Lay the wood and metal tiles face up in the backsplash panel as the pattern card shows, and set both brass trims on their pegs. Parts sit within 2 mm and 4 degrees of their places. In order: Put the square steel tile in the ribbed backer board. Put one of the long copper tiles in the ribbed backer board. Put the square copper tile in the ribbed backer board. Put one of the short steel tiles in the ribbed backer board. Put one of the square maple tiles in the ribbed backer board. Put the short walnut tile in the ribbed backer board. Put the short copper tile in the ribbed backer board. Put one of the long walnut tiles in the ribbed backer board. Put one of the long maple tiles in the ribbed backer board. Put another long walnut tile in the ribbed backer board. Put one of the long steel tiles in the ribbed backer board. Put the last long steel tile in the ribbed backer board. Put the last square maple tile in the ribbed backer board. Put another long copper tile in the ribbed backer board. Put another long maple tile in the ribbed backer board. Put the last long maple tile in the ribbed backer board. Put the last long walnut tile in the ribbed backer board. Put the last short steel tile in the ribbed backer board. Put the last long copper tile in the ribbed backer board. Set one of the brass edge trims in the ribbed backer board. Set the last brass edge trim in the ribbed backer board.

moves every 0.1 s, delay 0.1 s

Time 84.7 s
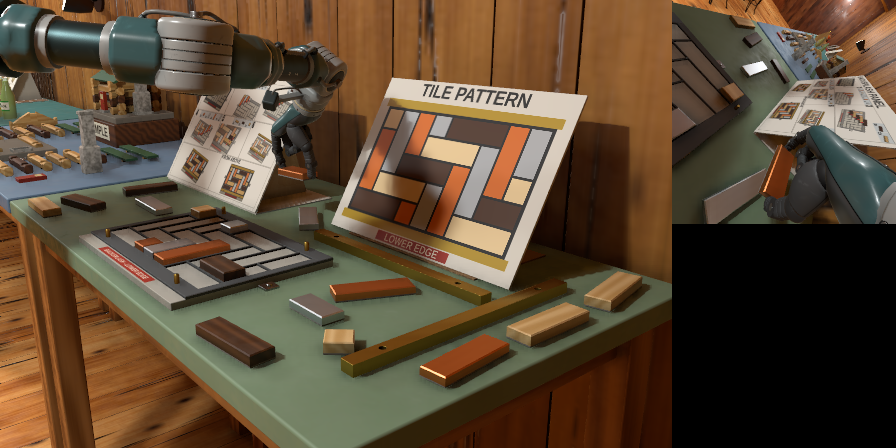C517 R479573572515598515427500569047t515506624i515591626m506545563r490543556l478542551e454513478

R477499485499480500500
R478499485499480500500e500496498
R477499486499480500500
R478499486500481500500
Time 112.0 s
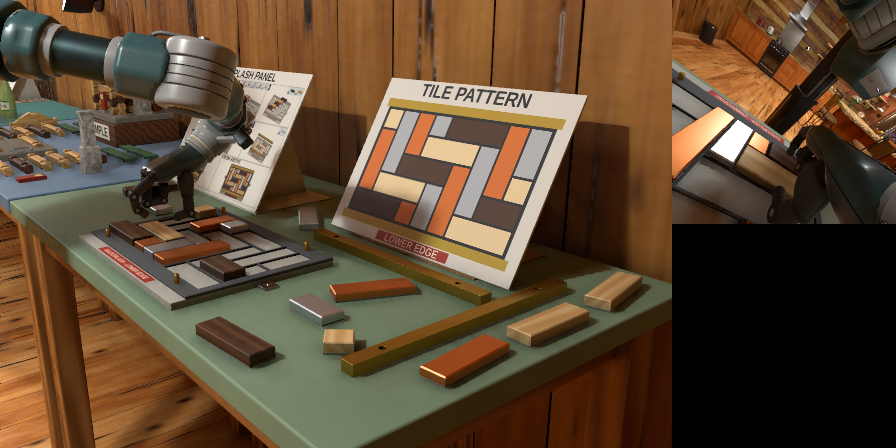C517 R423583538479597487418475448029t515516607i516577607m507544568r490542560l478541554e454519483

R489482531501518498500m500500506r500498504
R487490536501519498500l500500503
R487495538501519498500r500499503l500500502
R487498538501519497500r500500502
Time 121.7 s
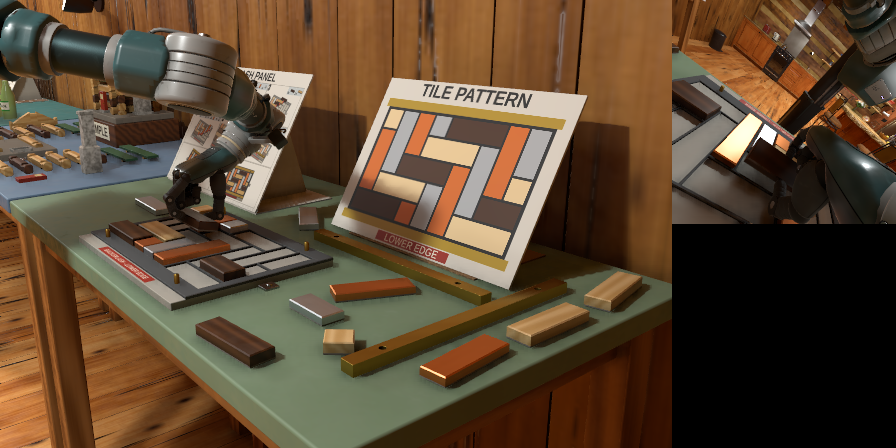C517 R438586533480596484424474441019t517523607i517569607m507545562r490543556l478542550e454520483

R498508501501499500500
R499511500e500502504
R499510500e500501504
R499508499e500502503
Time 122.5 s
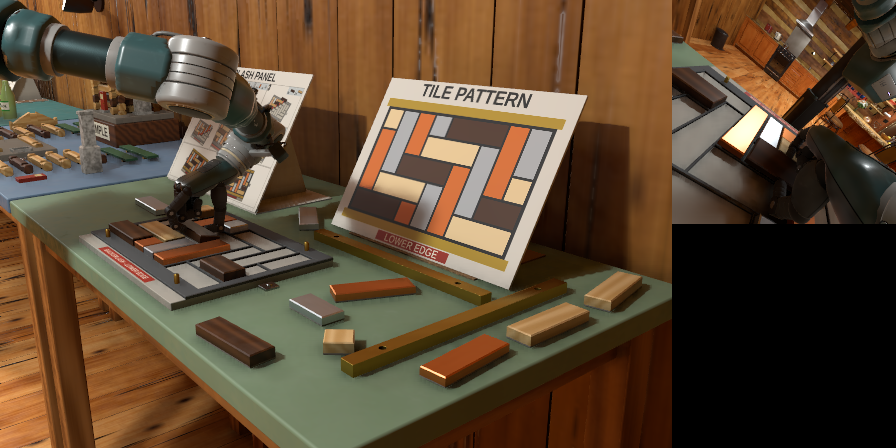C517 R438592533479597484424474440019t517523607i517570607m507545562r490543556l478542550e454521485

Rt500499500i500501500
Rt500498500
Rt499497500i499501500
Rt500497500i500502500
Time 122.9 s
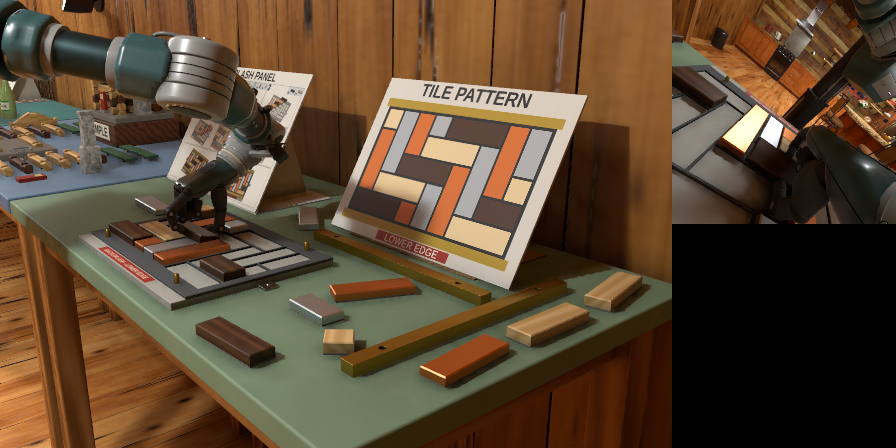C517 R438593533479597484424474440022t517521606i517572608m507545562r490543556l478542550e454521485

Rt500497500i500503500
Rt500498500
hold
hold
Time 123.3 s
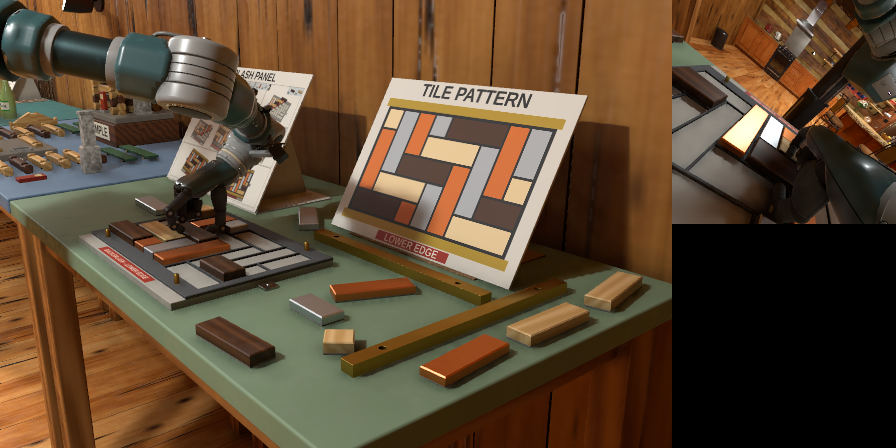C517 R438592533480597484424474440025t517519606i517574608m507545562r490543556l478542550e454521485

R498490500i499500500
R497480502t499497501i499502500m500499502r500499501l500499501
R492472511501500499500t499498500m500499506r500499502l501497503
R486471521502501497500r500498506l500499504
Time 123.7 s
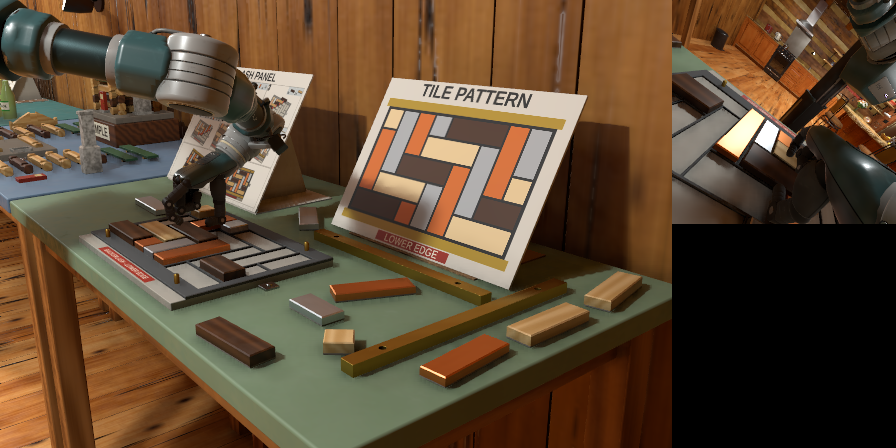C517 R437586535480597485424475440028t516517607i516576608m507544565r490542557l478541552e454519485

R479477534502501496500m500500506r500499504l501498504
R475487542502501496500m500500506l501499505
R472494547503501497500m500500505r501498503l500500503
R472498548503501497500r500498503l500501503e497507540
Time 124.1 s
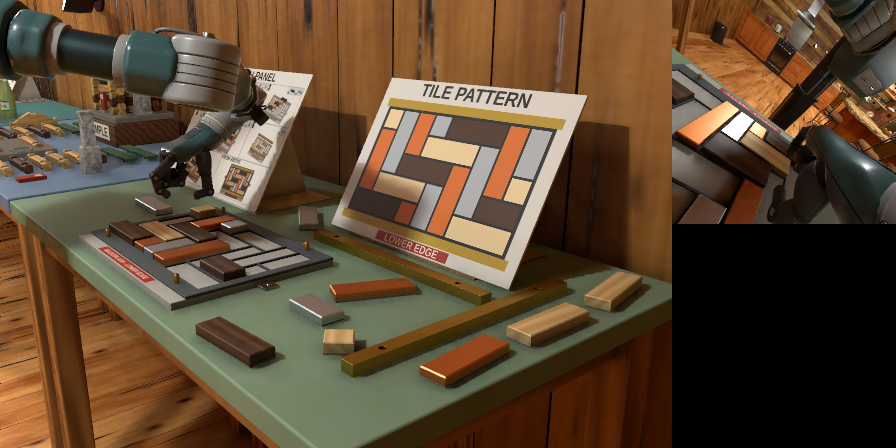C517 R429580551485598488422481440028t516517607i516576608m507544573r490540562l478539557e454521496

R472499547503501496500m500500502r500499503l500500502e495506543
R472499547503501496500e493504543
R472500547503501496500r500501501e491504541
R472500547504501496500r500501501l501500501
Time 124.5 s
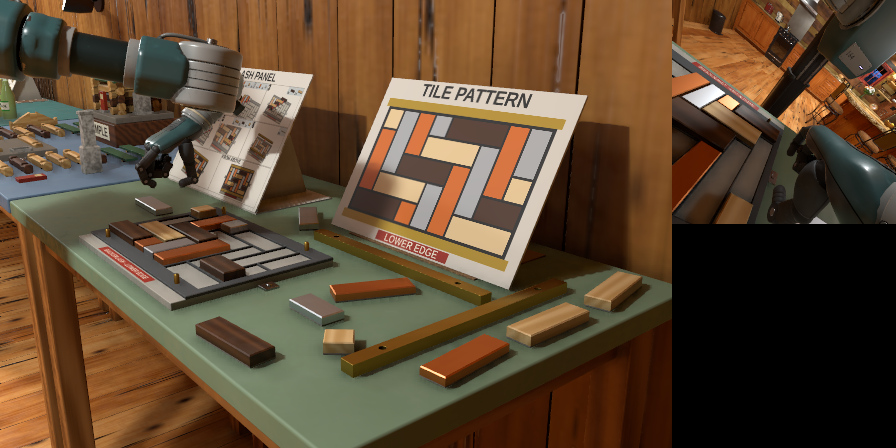C517 R418580570490599492421487441028t516517607i516576608m507544574r490539565l478539559e452523514

R472502547503501496500r500501501
R473504545503501496500
R477511538503501496500
R482517529503501497500
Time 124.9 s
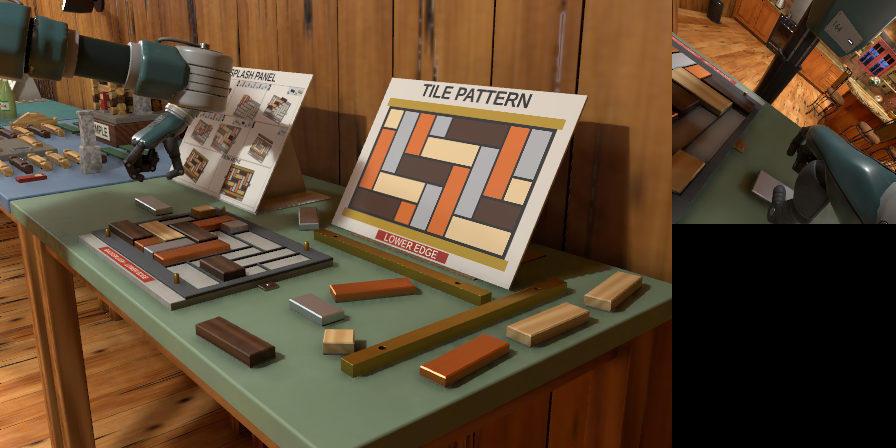C517 R407582589495600496419494441028t516517607i516576608m507544574r490540566l479539560e445526530

R489519517502501498500
R494516508502500499500
R498510502
R498506500e499499502
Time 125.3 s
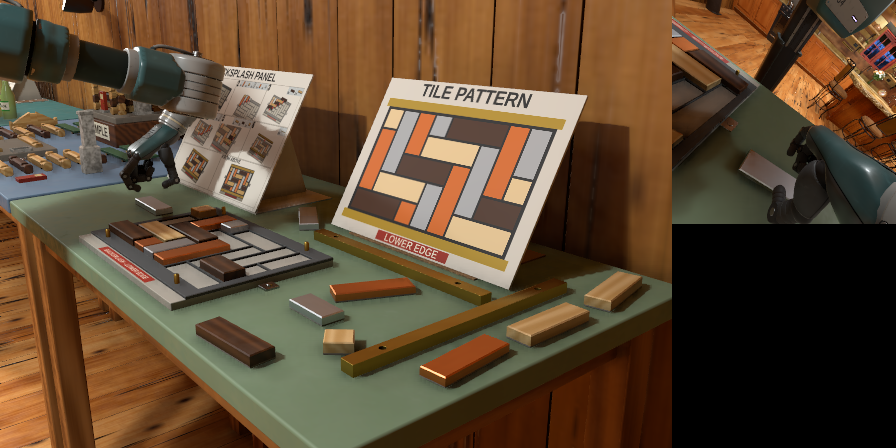C517 R405589594497600498419496441028t516517607i516576608m507544574r490540566l479539560e441529535

R499502499500500499500
hold
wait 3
R498500500
hold
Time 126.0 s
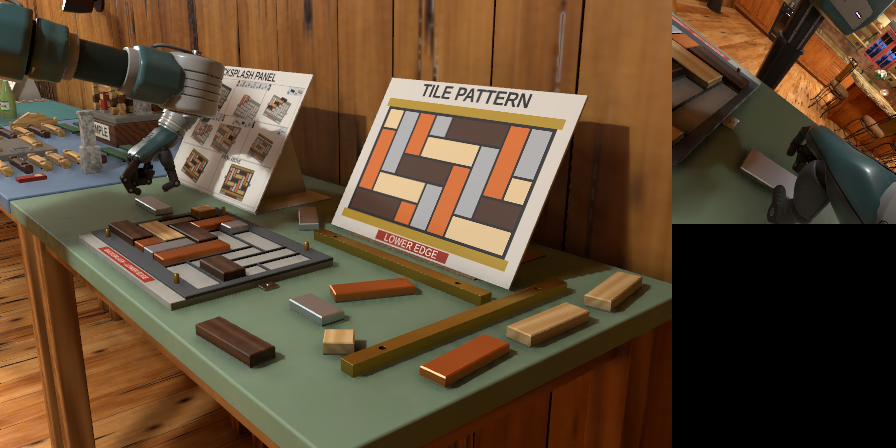C517 R405589593498600498419497441028t516517607i516576608m507544574r490540566l479539560e441528535

hold
hold
R499505500
R499511501
R498515501
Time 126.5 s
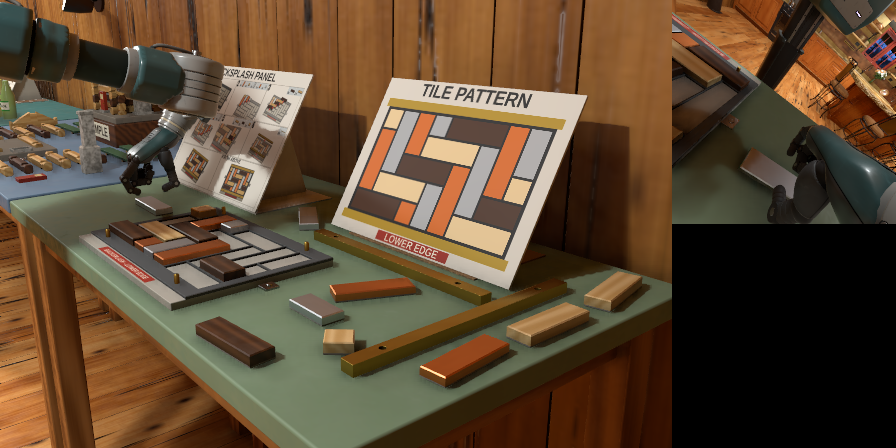C517 R405591594498600498419497441028t516517607i516576608m507544574r490540566l479539560e441529535

R498515501
R499512500
R499508500
hold
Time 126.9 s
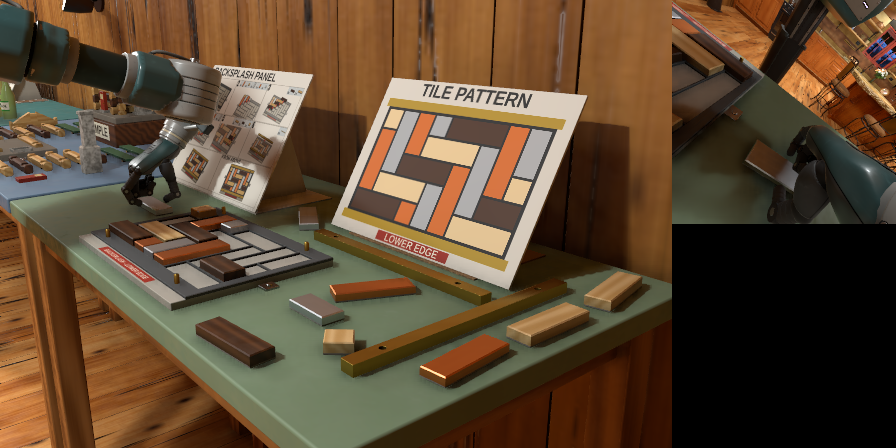C517 R404596594498600498419497441028t516517607i516576608m507544574r490540566l479539560e439531536

R498502499
hold
R499500499t501505500i501495500
hold
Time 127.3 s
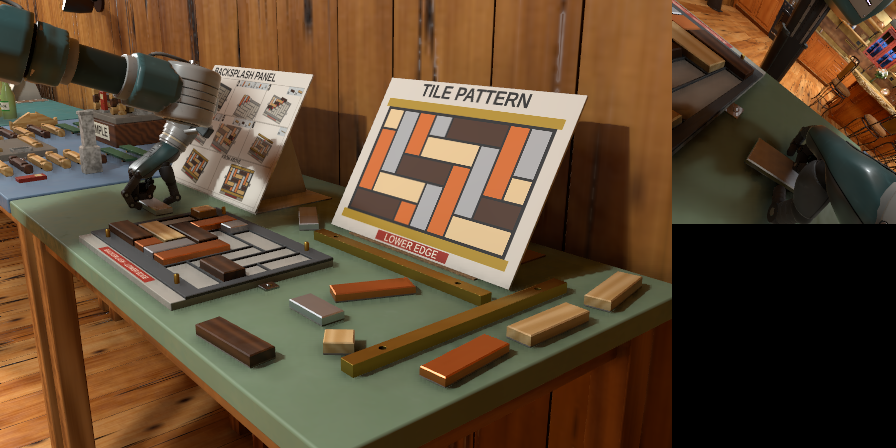C517 R404597594498600498419497441028t516517607i516576608m507544574r490540566l479539560e439532536

Ri501495500
Rt500503500i500495500
Rt499497500i500495500
Rt500499499i500498499
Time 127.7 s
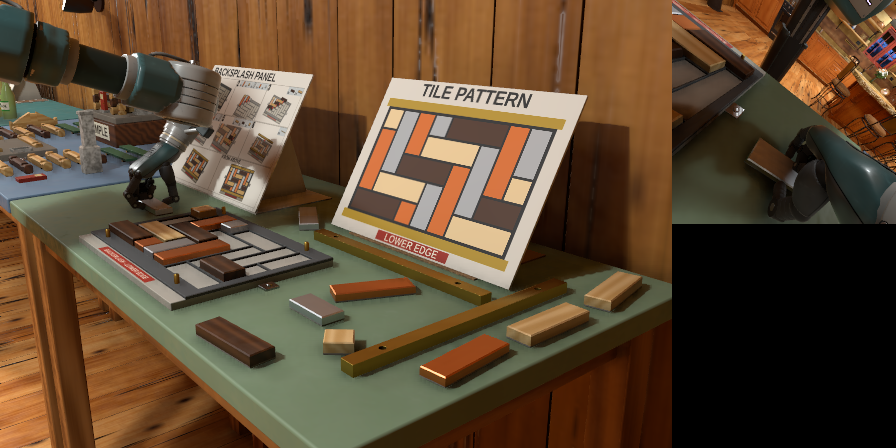C517 R404597594498600498419497441020t516522607i517570608m507544574r490540566l479539560e439532536

Rt501505498i501495497m500500497r500500498l500500498
Rt501512497i501492496r500500497
Rt501512497i502491496m500500497l501500497
Rt501513497i502488496m500500497r500500497
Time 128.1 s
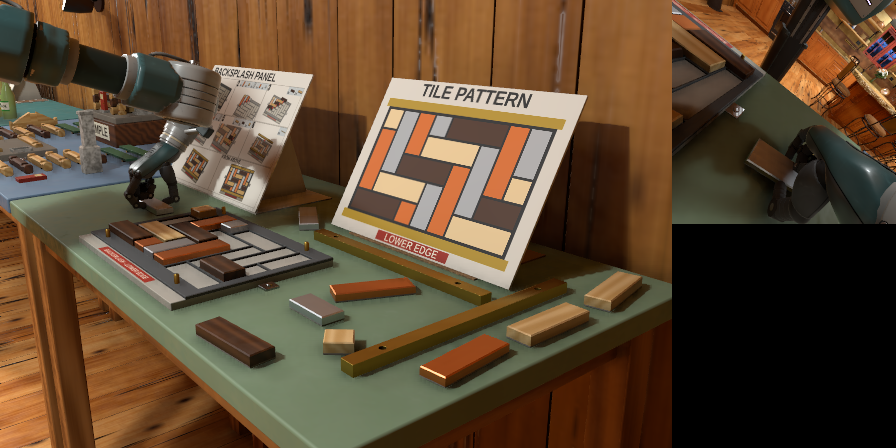C517 R404597594498600498419497441019t517522606i517569607m507544572r490540564l479540558e439532536

Rt501513496m500500497r500500497l501500498
Ri502487495m500500497l500500498
Rm500500497r500500497l500500498
R499494500
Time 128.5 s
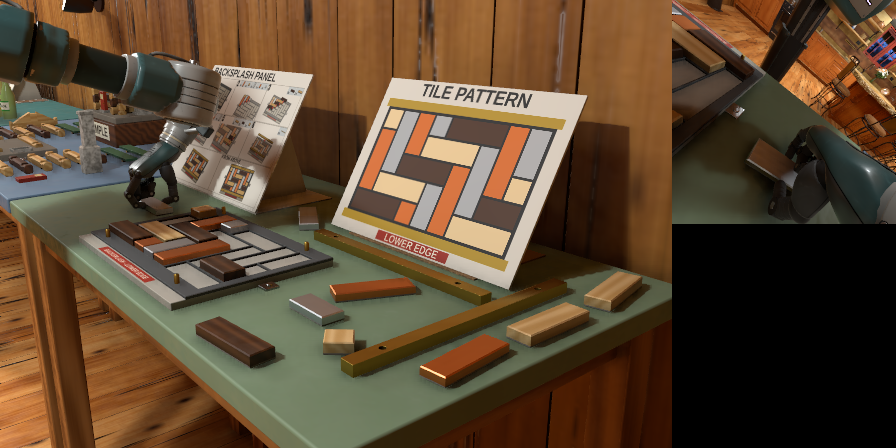C517 R404597594498600498419497441019t517522607i517569608m507544568r490540561l479540555e439532536

R499485499m500500497r500501497l500501498
R499477499501504500500
R499474497501510499500m500500497l500501498
R502475494501516498500
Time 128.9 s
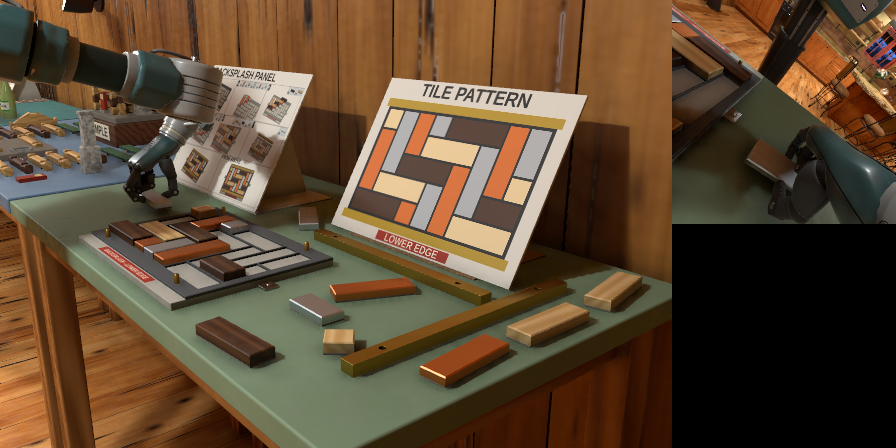C517 R404591594498600499417497444019t517523607i517569608m507544565r490541558l479541553e442529533

R504476491501519497500m500501498r499501499l500501498e516487476
R507478487501520497500
R509481484501520497500
R512486482501520497500r500502499
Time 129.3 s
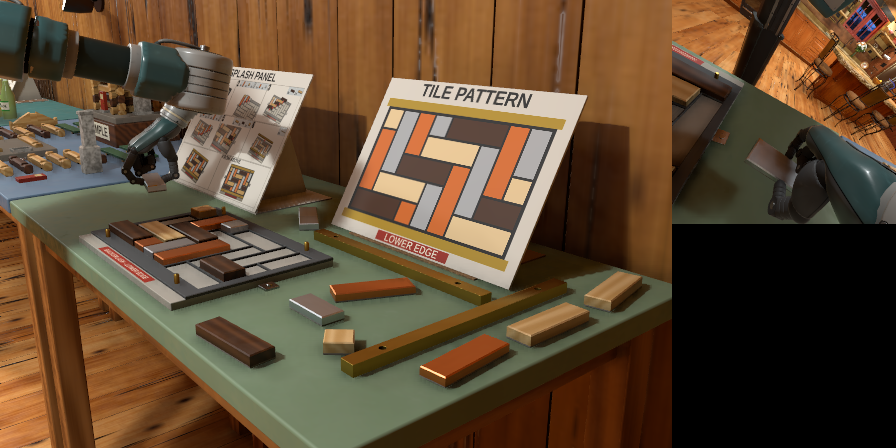C517 R407582590502600500405502468019t517523607i517569608m507545563r490541557l478542551e449524522

R513490480501520497500
R514494478500520497500
R514496478500519497500
R514498478500519497500
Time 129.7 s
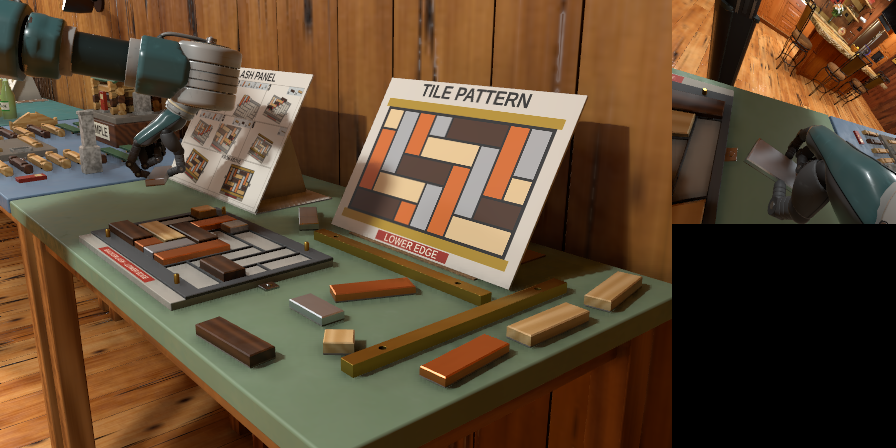C517 R413579582507600500400507496019t517523607i517569608m507545563r490543556l478542551e453521506

R514499478500520497500
R514499478499520498500
R514499478499520497500
R514499478499519497500
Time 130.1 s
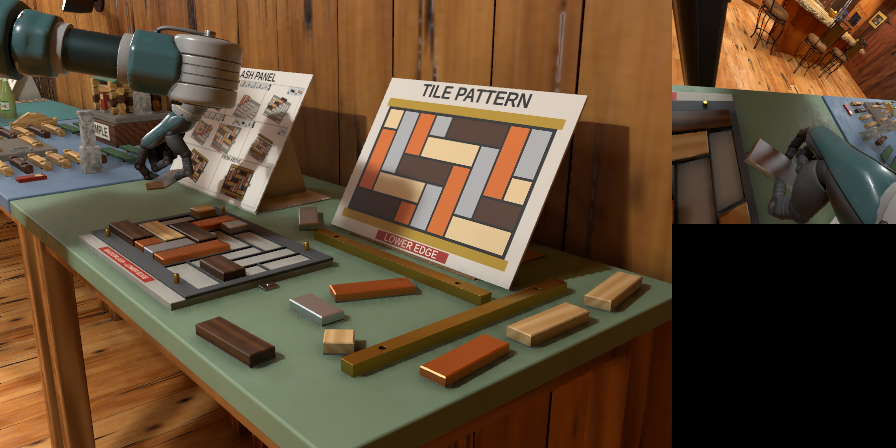C517 R420578573510599497403510523019t517523607i517569608m507545563r490543556l478542551e455518491

R514500478499519497500
R514501479499520497500
R515502479498520497500
R514504479498520497500
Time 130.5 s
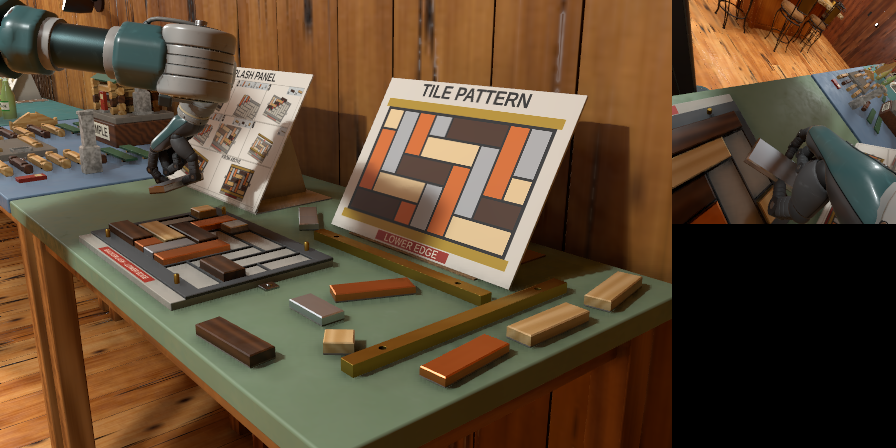C517 R427579564513599492414515549019t517523607i517569608m507545563r490543556l478542551e454515478

R513507480498520498500
R511510483499518498500
R509513487498516498500
R505512492499513498500
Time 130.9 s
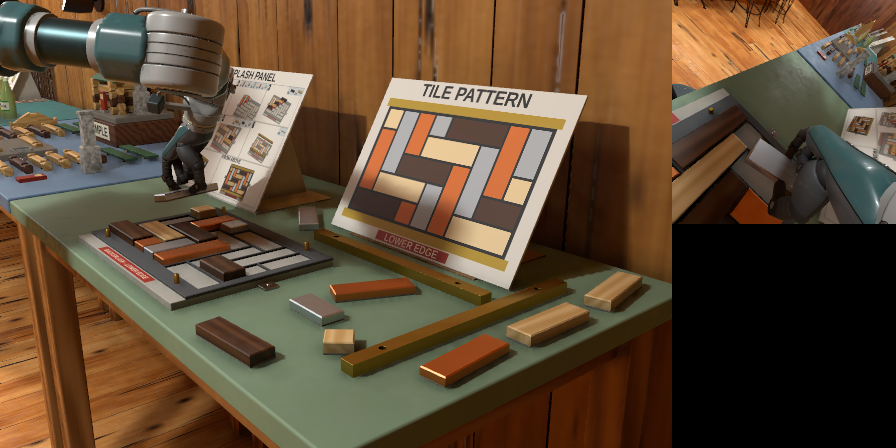C517 R432582557513598487430519569019t517523607i517569608m507545563r490543556l478542551e452512469

R502510496499509499500
R500507498499505499500
R499505499
R499502500500501499500
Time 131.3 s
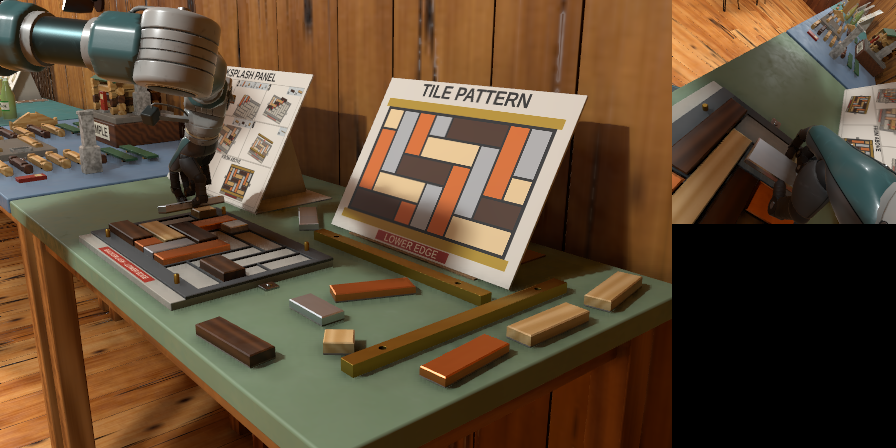C517 R434587555513598483439521577019t517523607i517569608m507545563r490543556l478542551e452512468

R499500500
hold
hold
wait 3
R498504500
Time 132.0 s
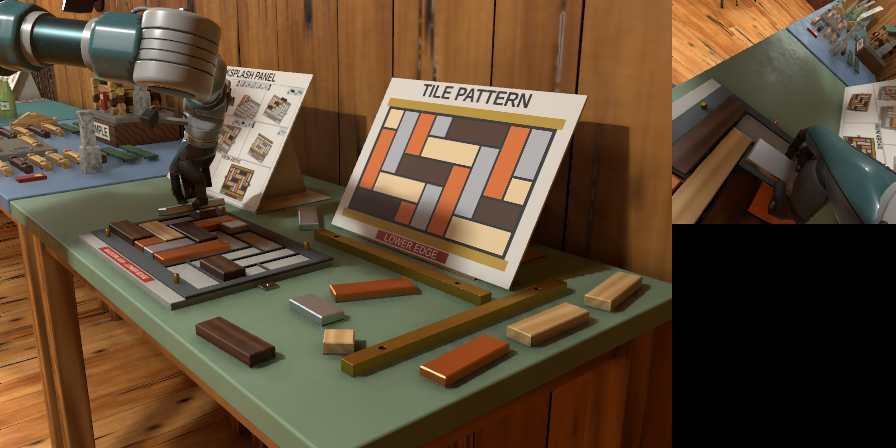C517 R434587555513598483440521577019t517523607i517569608m507545563r490543556l478542551e452512468

R498508500
R499510500
R499510500
R498509499
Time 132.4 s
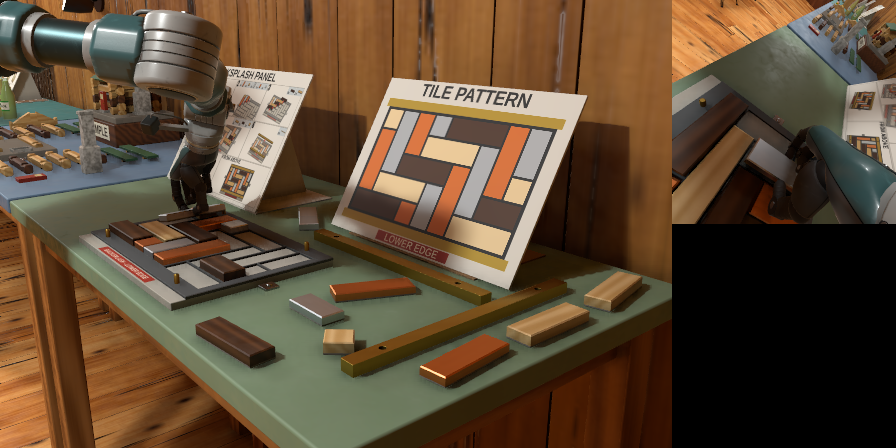C517 R434591555513598483440521577019t517523607i517569608m507545563r490543556l478542551e452513469

R498507499
R499504499500500500500
R499502500t500509497i502490497
Rt500503499i501496499
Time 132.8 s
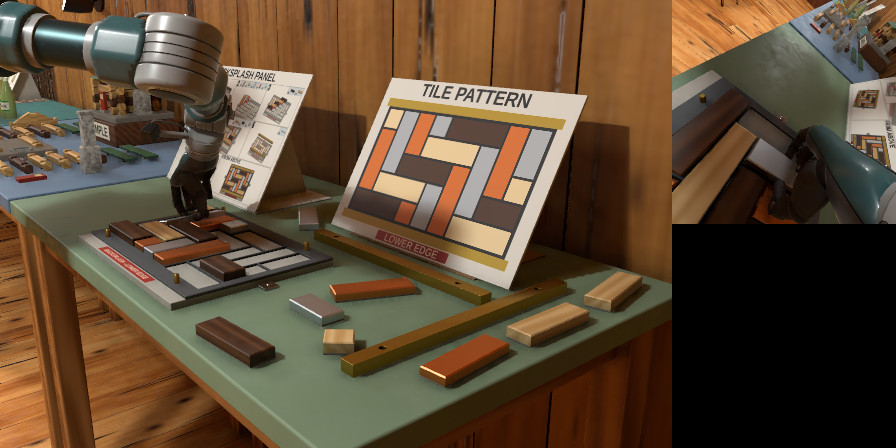C517 R434593555513598483440521577019t517523607i517569608m507545563r490543556l478542551e452514470

Rt500499500i500501500
hold
Rt499498500i499502500
Rt499497500i499503500
Rt498495501i499504500
hold
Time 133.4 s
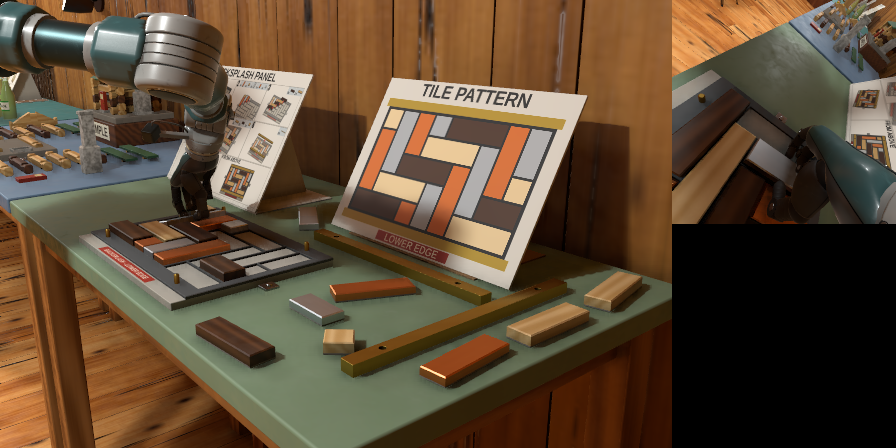C517 R434593555513598483440521577023t517520606i517572608m507545563r490543556l478542551e452514470

Rt498496501
hold
Rt499497501
Rt501497500
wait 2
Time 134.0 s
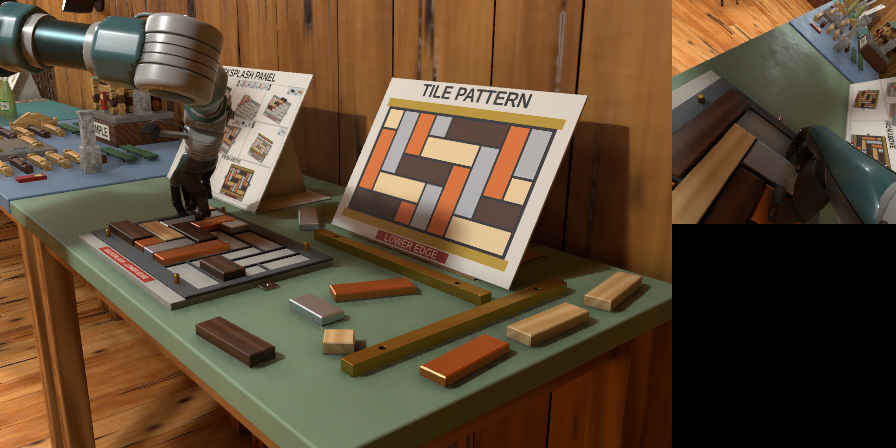C517 R433593556513598483440521577028t515517607i516574608m507545563r490543556l478542551e452514470

Rt501498500
R499500498
R499493498500501500500
R500485498500503501500t501497501i500502500m500499503r500499502l500499501
R501481500501508501500t501500500m500499507r500497503l501497503
